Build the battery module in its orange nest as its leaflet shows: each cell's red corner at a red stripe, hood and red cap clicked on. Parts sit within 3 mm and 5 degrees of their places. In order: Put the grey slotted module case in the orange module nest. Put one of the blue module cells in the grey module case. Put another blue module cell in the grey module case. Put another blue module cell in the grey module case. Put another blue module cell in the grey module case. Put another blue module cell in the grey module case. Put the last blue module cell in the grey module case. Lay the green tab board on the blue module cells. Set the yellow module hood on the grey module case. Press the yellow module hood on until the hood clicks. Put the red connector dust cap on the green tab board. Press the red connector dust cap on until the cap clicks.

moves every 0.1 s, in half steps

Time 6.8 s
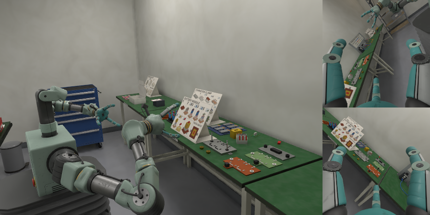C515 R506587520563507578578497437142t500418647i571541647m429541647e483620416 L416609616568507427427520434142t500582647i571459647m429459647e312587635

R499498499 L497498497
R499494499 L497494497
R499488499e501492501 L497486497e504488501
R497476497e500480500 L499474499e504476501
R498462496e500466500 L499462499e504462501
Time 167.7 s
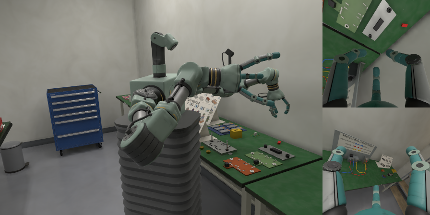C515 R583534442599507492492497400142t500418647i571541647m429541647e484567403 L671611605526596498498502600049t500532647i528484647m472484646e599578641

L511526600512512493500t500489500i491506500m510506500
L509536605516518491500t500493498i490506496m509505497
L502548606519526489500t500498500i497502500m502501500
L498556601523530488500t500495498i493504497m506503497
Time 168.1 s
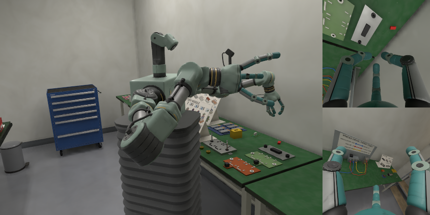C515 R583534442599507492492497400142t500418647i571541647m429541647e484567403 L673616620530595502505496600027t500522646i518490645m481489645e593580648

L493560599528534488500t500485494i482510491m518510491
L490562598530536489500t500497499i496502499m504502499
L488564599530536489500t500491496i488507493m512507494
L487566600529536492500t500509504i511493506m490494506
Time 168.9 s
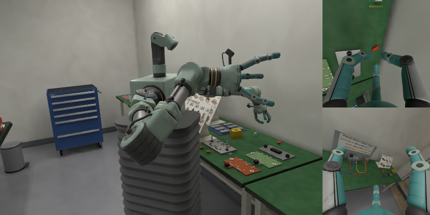C515 R583534442599507492492497400142t500418647i571541647m429541647e484567403 L671640656544588519542461582025t500521646i517490646m482490646e577582664

L479572603533532496500i501500500
L477574604534532498500
L476574604534532498500
L475572603535530500500
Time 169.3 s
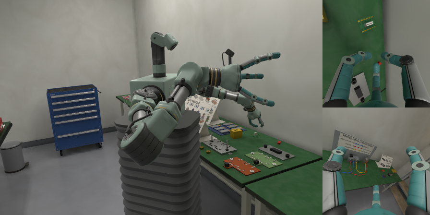C515 R583534442599507492492497400142t500418647i571541647m429541647e485567403 L668652673549583527555447564026t500521646i518490646m482489646e572583667

L477566593532526499500
L479558581529522501500
L481546563522518501500
L485532546518512501500
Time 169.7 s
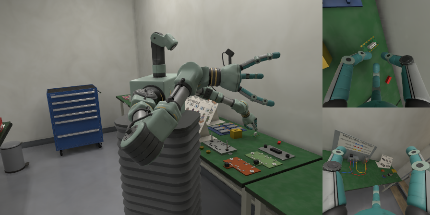C515 R583534443599507492492496400142t500418647i571541647m429541647e485567403 L665663687553578533563438547026t500521646i518490646m482489646e570586668

L490516526
L494506511
hold
hold
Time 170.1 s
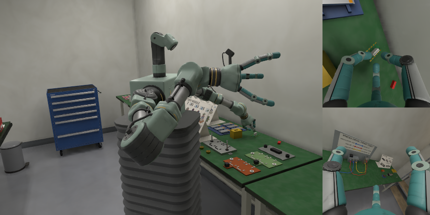C515 R583534443599507492492497400142t500418647i571541647m429541647e485567403 L664665691554577535564436542026t500521646i518490646m482489646e570587667

L497496499
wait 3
L497494499
hold
hold
L506500499499498498500
L516510502499494498500
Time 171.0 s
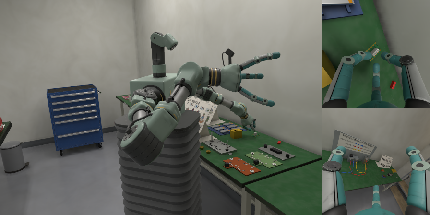C515 R583534443599507492492497400142t500418647i571541647m429541647e485567403 L665666691554577535564436542026t500521646i518490646m482489646e570588667

L526524509
L530534513
L527536517
L521530513
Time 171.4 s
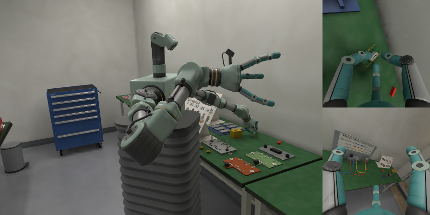C515 R583534442599507492492497400142t500418647i571541647m429541647e485567403 L670671693553577536563436544026t500521646i518490646m482489646e575595660

L510518509
hold
hold
L498496501
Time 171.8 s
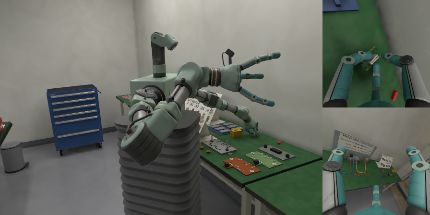C515 R583534443599507492492497400142t500418647i571541647m429541647e485567403 L671673694553577536563436544026t500521646i518490646m482489646e578598656

hold
L499496498500498500500
hold
hold
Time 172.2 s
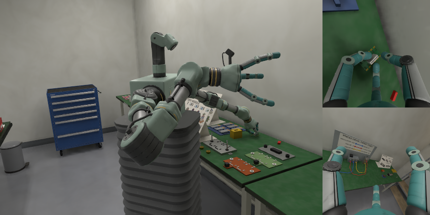C515 R583534442599507492492496400142t500418647i571541647m429541647e485567403 L671673694553577537563436544026t500521646i518490646m482489646e578598656

hold
Lt500501500i497502500m502502500
hold
Lm502502500
Li497501500m503501500
Li497501500m503501500
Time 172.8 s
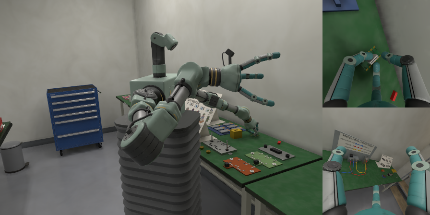C515 R583534443599507492492497400142t500418647i571541647m429541647e485567403 L671673694553577537562436545023t500522646i515491647m484491647e579598656

Li497501500
Li498502500m503501500
Li498502500m503502500
Li498502500
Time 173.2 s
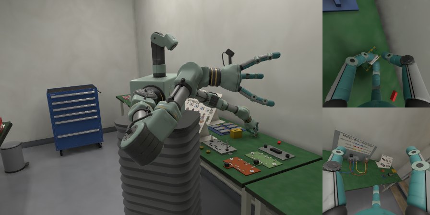C515 R583534443599507492492497400142t500418647i571541647m429541647e485567403 L671673694553577537562436545018t500522646i512493647m488493647e579598656

Li497501500m502502500
Li497501500m503501500
Lm503501500
Li497501500
Li497500500m503500500
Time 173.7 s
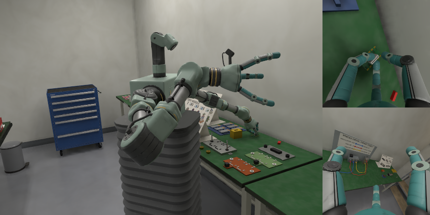C515 R583534442599507492492497400142t500418647i571541647m429541647e485567403 L671673694553577537562436545016t500522646i511494648m489494648e579598656

L497488499
L497472499i496500500m504500500
L501450493500502500500i495500499
L506432480500504500500
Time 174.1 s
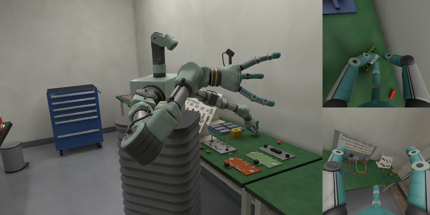C515 R583534443599507492492497400142t500418647i571541647m429541647e485567403 L672670694553577537562436544016t500522646i511493649m489493649e578596658

L516418461500506500500
L523412438500508500500
L527406421500512500500
L523402412500512500500
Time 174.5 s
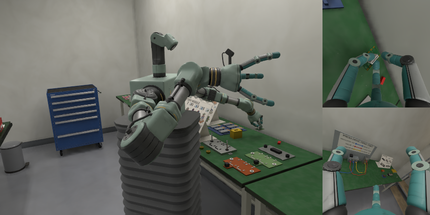C515 R583534443599507492492496400142t500418647i571541647m429541647e485567403 L675657686554577534564436542016t500522646i510493649m488493649e576589662

L512400412500514500500
L499400411500514500500
L483400411500514500500
L471402412501514502500
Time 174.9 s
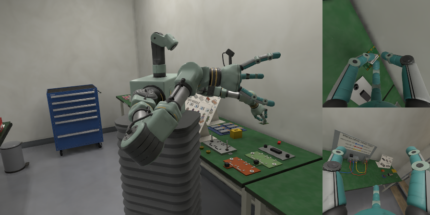C515 R583534442599507492492497400142t500418647i571541647m429541647e485567403 L676639669557577530568436536016t500522646i510493649m488493649e575581666

L456406414501514502500
L445410419499514503500
L436418428498514501500
L434430437498512501500
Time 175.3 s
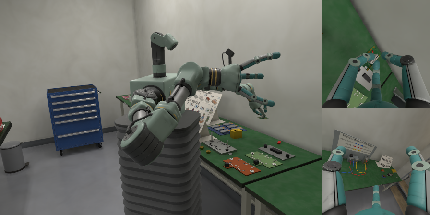C515 R583534442599507492492497400142t500418647i571541647m429541647e485567403 L668625656559577525571436530016t500522646i510493649m488493649e571571671

L439444450501510502500
L451458462501508502500
L468472477
L482484488
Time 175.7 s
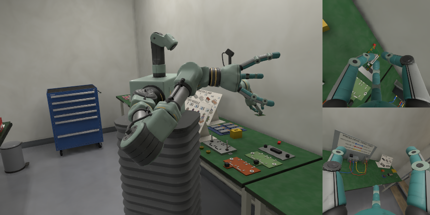C515 R583534442599507492492497400142t500418647i571541647m429541647e485567403 L660619650559577523572436527016t500522646i510493649m488493649e567564674

hold
hold
hold
hold
B499501501
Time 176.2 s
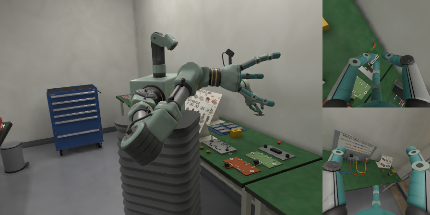C515 R583534442599507492492497400142t500418647i571541647m429541647e485567403 L660619650559577523572436527016t500522646i510493649m488493649e566563674

B497504502
B493509505
B488515508
B484520512
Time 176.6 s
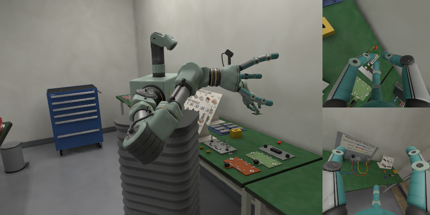C515 R584535448600507494494497400142t500418647i571541647m429541647e485567408 L657618657559577524572436528016t500522646i510493649m488493649e563563680

B481525514
B477529517
B473533519
B470537521
